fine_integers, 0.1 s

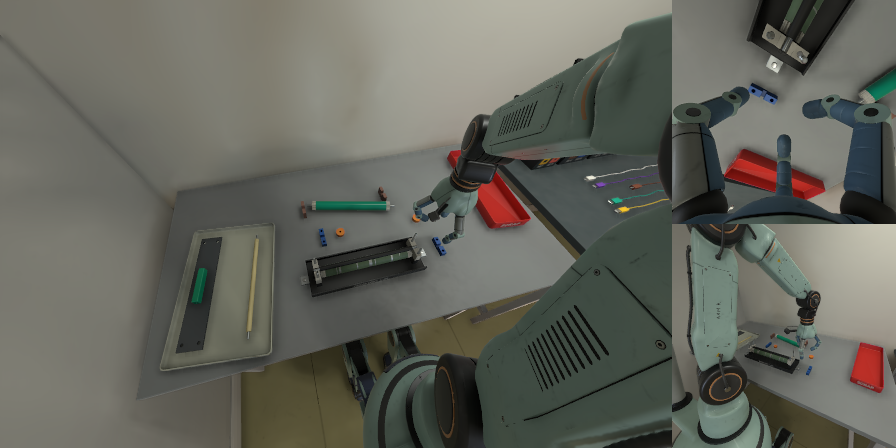R 308 -144 105, 1 0 -100, 100 0 1, 59, tips 0 -51 147, 26 15 134, -26 15 133. Base. Head -14 56. Camera 51 193 591, 54 -14 -83, -24 -97 0
30845,-14422,10502,22156,22145,32,5918,0,-5149,14682,2648,1537,13355,-2648,1547,13336,0,0,0,-2455,9780

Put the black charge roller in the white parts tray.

30212,-9930,12802,22193,22185,40,4447,0,-3949,14182,2248,1337,13255,-2148,1247,13236,-17,7,-1,-2452,9773
